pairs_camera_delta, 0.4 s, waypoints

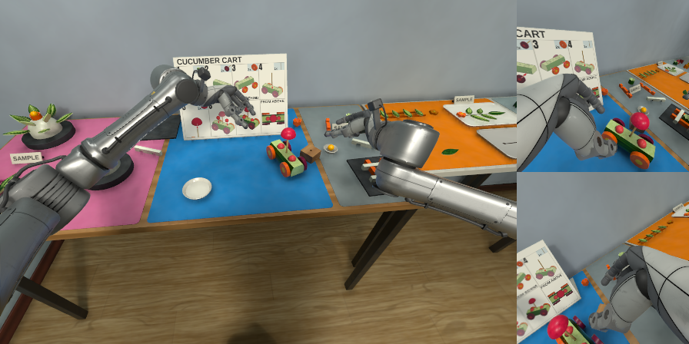R 215 -126 647, -64 1 76, 64 -54 55, 33, tips 13 17 134, 17 84 135, 7 47 80, -11 44 71. L -31 -164 690, 68 63 36, -27 68 -68, 32, tips 13 -17 134, 17 -85 136, 6 -47 80, -11 -44 71. Base. Camera 556, 0 -71 -71

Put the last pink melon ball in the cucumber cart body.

done
